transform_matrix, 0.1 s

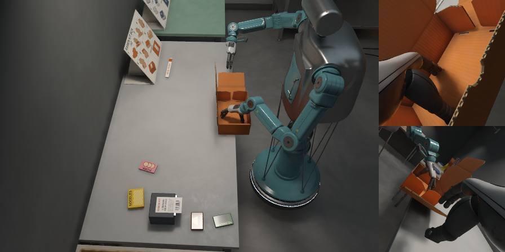R 413 -315 114, 8 44 -89, 16 88 45, 59, tips 16 10 124, 21 84 125, 5 84 125. L 403 33 15, 3 0 -100, -89 45 -3, 96, tips 15 13 123, 21 -106 124, 4 -107 125. Base. Camera 575 1351 1485, 4 -65 -76, -100 -3 -2
right matrix: -0.984 0.161 0.080 0.413 0.180 0.878 0.444 -0.315 0.001 0.451 -0.893 0.114; gripper: 0.059; thumb: 0.016 0.010 0.124; index: 0.021 0.084 0.125; middle: 0.005 0.084 0.125
left matrix: -0.449 -0.893 0.030 0.403 -0.893 0.449 0.003 0.033 -0.016 -0.026 -1.000 0.015; gripper: 0.096; thumb: 0.015 0.013 0.123; index: 0.021 -0.106 0.124; middle: 0.004 -0.107 0.125
base: 0.000 0.000 0.000

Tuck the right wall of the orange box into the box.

right matrix: -0.984 0.148 0.095 0.414 0.176 0.818 0.548 -0.331 0.003 0.556 -0.831 0.081; gripper: 0.060; thumb: 0.016 0.009 0.124
left matrix: -0.446 -0.894 -0.040 0.397 -0.895 0.445 0.035 0.039 -0.014 0.051 -0.999 -0.001; gripper: 0.090; thumb: 0.016 0.012 0.124; index: 0.021 -0.105 0.125; middle: 0.004 -0.090 0.128
